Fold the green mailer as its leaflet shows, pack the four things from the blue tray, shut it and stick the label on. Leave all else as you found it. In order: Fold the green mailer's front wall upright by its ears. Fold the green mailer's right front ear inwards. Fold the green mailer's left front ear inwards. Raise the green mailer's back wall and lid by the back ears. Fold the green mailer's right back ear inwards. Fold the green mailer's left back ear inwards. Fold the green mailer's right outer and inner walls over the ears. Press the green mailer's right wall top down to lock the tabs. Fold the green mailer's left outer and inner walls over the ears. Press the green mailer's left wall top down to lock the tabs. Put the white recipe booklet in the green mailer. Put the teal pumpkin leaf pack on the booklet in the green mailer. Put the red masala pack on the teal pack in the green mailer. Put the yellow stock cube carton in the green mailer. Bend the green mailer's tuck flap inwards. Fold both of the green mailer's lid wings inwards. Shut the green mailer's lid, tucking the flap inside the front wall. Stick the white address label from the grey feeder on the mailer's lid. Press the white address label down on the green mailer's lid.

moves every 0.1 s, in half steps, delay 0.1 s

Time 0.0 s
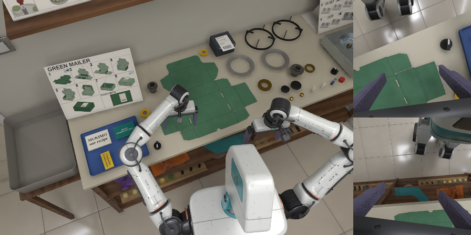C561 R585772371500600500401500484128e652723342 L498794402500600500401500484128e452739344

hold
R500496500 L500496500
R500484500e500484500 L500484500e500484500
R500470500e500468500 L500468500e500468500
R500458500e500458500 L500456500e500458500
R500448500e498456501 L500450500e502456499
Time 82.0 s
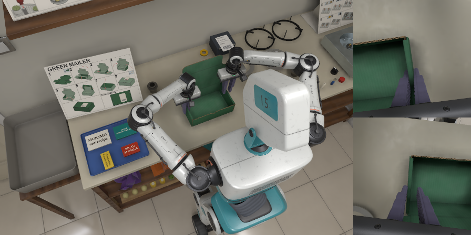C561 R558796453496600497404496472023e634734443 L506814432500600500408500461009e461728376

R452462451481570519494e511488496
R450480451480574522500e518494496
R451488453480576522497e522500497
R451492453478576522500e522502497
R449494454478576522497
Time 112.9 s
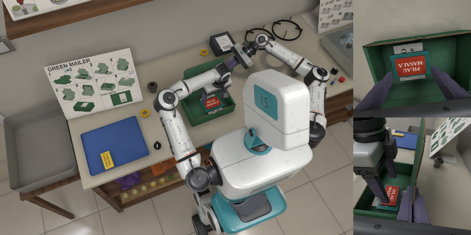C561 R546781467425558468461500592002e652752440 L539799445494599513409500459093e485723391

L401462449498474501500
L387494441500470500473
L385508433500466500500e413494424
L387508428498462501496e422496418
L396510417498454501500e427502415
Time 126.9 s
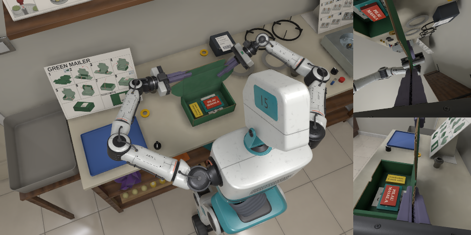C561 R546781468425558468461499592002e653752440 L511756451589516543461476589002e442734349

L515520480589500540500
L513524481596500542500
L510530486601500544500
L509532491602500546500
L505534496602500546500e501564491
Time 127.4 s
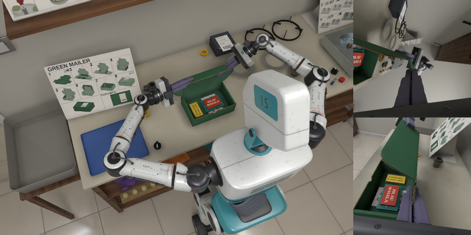C561 R546781468425558469461499592002e653752440 L513761445584506554485407534002e438747337

L505534503601500544500e506566500
L503530508594500542500e510560511
L501524510584500537500
L501518510567498530500
L501512508549498521500
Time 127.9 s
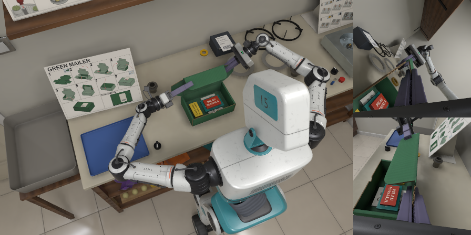C561 R546781468424558469462499592002e653752440 L513769446585491552520414452002e440764338

L503506508532498515500
L504502505513500506500
L506492498478500492500
L508486493449500479500
L508480493429500471500
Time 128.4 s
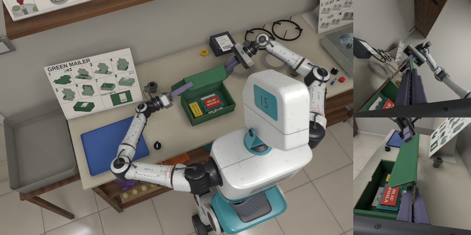C561 R546781468424557469461499592002e653752440 L513769446585490552522418448002e441767339

L506476494419500466500e487442485
L506474498415500465500e490436495
L504476501422500467500e494444502
L503486501451500479500e497464505
Le501488502
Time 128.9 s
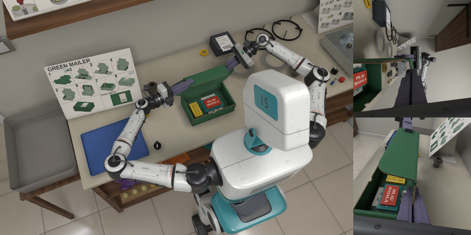C561 R546781468424557469461500592002e653752440 L514763445584503555494401516002e438753336

hold
hold
hold
L505500503500500500522
hold
hold
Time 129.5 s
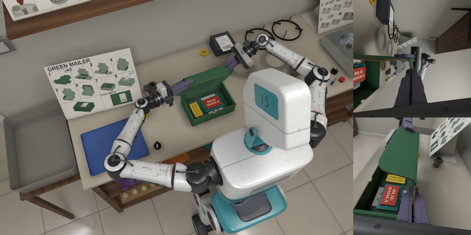C561 R546781468425558469461500592002e653751440 L513763445584503554492402519002e438751336

hold
hold
hold
L492500496498500501504
L454494477497504505500
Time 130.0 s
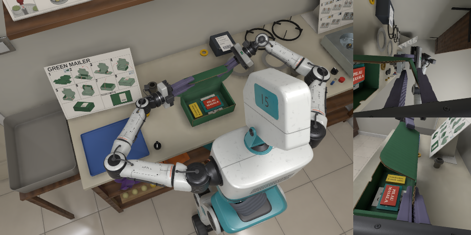C561 R545781467425558468461500592002e653751440 L514762445584503554492402519024e438751337

L418486462501508510508
L419482472522516527500
L441484494542524543507
L457486510551526551500
L465488516553526550506
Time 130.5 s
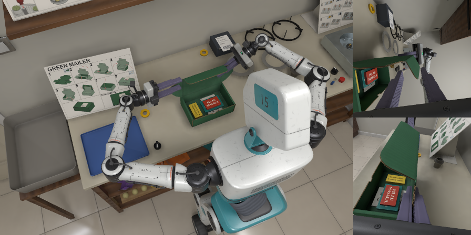C561 R545781467425558468461500592002e653751440 L498759440588513546512401504043e437748334

L468490517553526550500e511474553
L471494520553526550504
L472500524553528550500
L473506526552528548503
L476514529553530545500
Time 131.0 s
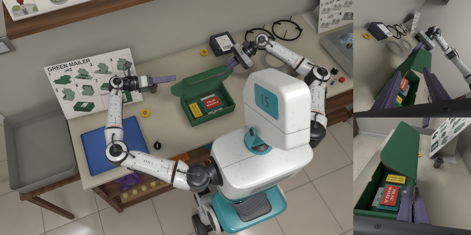C561 R545781467425558468461500592002e653751440 L490757444587532536547424455053e441742347

L479522530553532545500
L482538534553534545500
L485554532550534542500
L494580519538526532500
L500596500526516521500e492526488
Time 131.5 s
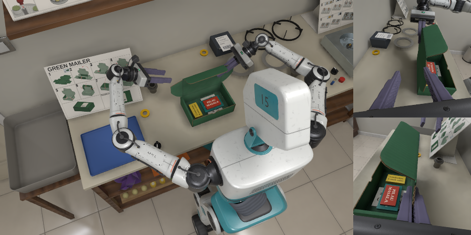C561 R545781467425558468461500592002e653751440 L483766453578553532546485412056e446742359

L509566478512508511500e482520466
L522522465e479510456
L532502462501500502500e482502458
L537500466e485498463
L543498477
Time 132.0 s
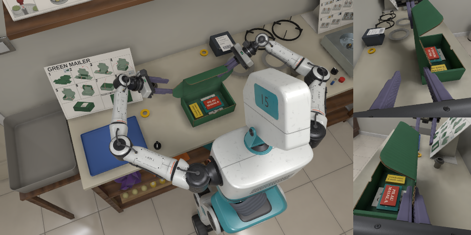C561 R546781467425558467460500592003e652751440 L487779448575558533540500408056e442746351

L548498486
L551498496499500498500
L551498506499500498497
L548498518
L544498523499500498462
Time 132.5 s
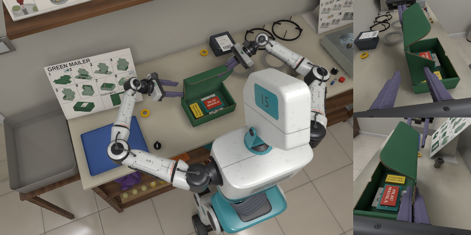C561 R546781468425558468460500592003e652751440 L499779445575558532539500408056e441746349

L543500528
L537500530502498499467
L526500521
hold
L510500505499500498500
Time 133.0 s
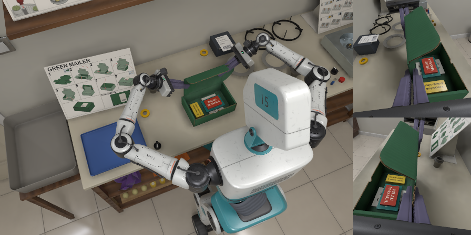C561 R547781468425558468461500592003e653751440 L508779451575558532539501408006e444746355

hold
hold
R489500491500500500523
hold
hold
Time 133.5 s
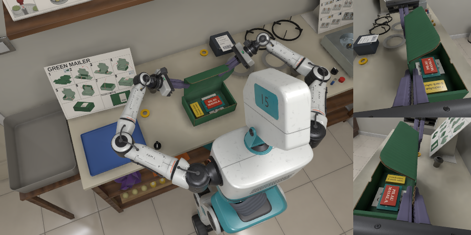C561 R547781468425558468461500592003e653751440 L508779451575558532539500408005e444746356

hold
R506496504500500500503
R532478519
R557458532500500500508
R566444535
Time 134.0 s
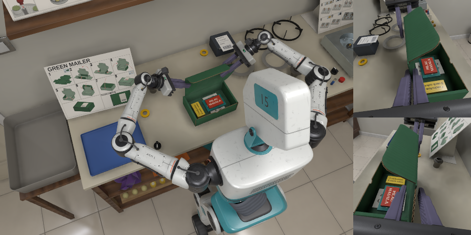C561 R550778470425558468461500592036e653750440 L509779451575557532539500408005e444746356

R559436533500500500513
R544440544
R525454557500498500506
R506496563
R493538561499500498500
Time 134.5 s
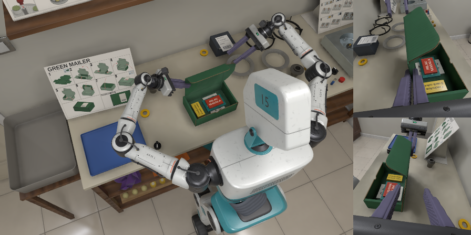C561 R562764483425557467460500592056e651744440 L509779451575557532539500408005e444746356

R493572536
R499584504
R508558478
R510520461
R505502452
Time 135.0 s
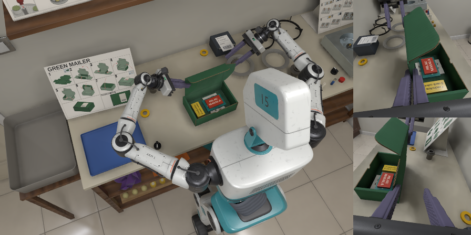C561 R562779487425557467460501592055e646749442 L509779451576557532539500408005e444746356

R498502450e547498484
R485500450e535498486
R476500453
R468500460
R462500468498500501497
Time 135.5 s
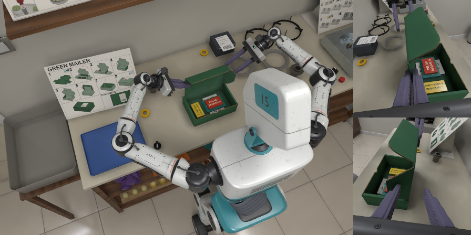C561 R560779473425558468460500592056e658750438 L509779451576557531538500408005e444746356

R456500477
R450500483501500502462
R448500490501500502500
R454500494500500500460
R472500499500500500460
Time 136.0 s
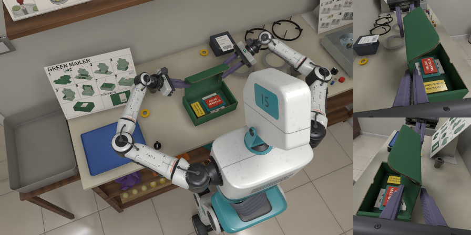C561 R548779468425557467460500592029e654751439 L509779451575557533540500408005e444746356

R490500501
hold
hold
R496500501500504500540 L504500501500500500540
R497500503500504500540 L504500501500500500540
R497500503501504502540 L504500501498498501540
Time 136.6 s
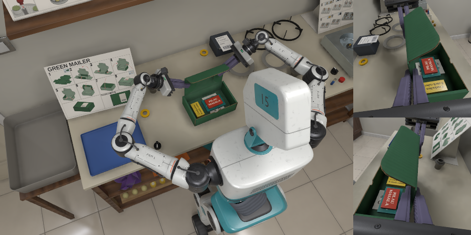C561 R546779468426558466459501591008e651751440 L509779451575557532539501408005e444746356

R497500503501504502540 L506500500498498501540
R501502502500502500540 L504500499500500500540
R500500500500502500526 L502500499500500500540
L500500500500500500540
L500500500500500500540
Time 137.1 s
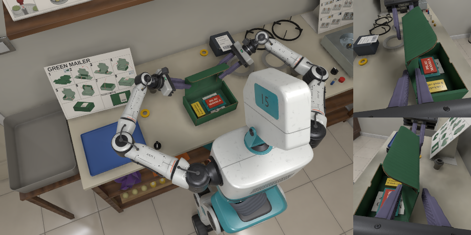C561 R545779468425557467460501591048e651751440 L509779451575558532539500408015e444746356

L500500500499500498527
hold
hold
hold
hold
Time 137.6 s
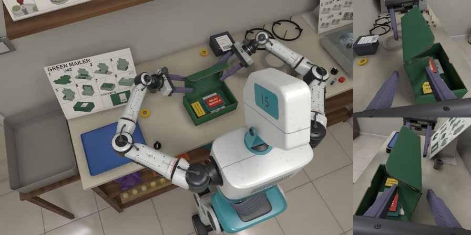C561 R545779468425557467460501592072e651751440 L509779451575557532539500408072e444746356

hold
R507502489 L506500492
R520500470 L518500477
R537498471 L505500465
R554500497 L469500464
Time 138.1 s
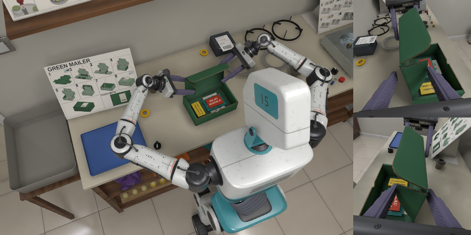C561 R548779464425557467460500592072e655751439 L511779448575557532539500408072e443746354

R566502520500500500468 L439500468500500500494
R573500530e531492485 L428500467500500500500e484498457
R556508540 L439476476498500507489e492480477
R518526559 L463428496494500521500e506448511
R490544571 L485398513489500531496
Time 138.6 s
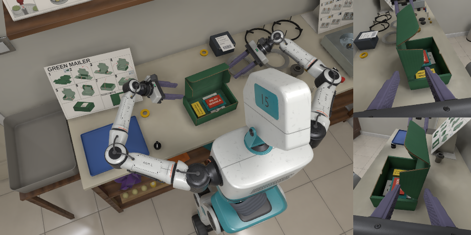C561 R564780472424557468461500592047e663750435 L496775440573560532540501408061e439745344

R480552572499498498500 L501392521489500535500
R472552560500496500500 L525406530489498537496
R456556540502494499500 L556432540491498537500
R442558517502492499500 L582460551492498532500
R435556490501490497500 L594482555494498527500e586438581
